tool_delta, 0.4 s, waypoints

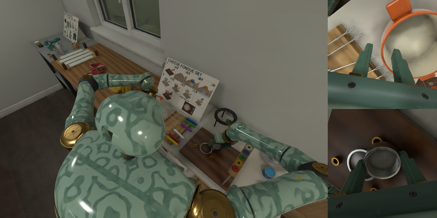R 263 774 412, -24 95 20, 97 23 7, 57. L -116 709 658, 0 100 -1, -4 1 100, 34. Base. Camera 824, -3 75 67, 100 4 0

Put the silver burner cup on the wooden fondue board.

R501495494498498500490 L500500500
